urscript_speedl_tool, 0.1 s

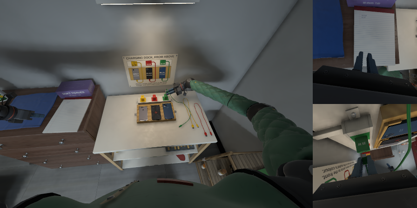R 100 711 718, -88 47 -9, 10 0 -100, 15. L -666 543 362, 8 88 47, 99 -1 -16, 13. Base. Head -6 50. Camera 1611, 0 77 64, 100 0 0

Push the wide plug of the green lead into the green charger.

speedl(in_tool([0.000, 0.004, 0.003, 0.00, 0.00, 0.00]), a=5) # right
rq_move(242) # right
speedl(in_tool([0.000, 0.000, 0.000, 0.00, 0.00, 0.00]), a=5) # left
rq_move(226) # left
set_base([0.000, 0.000, 0.00])
set_head([0.00, 0.00])
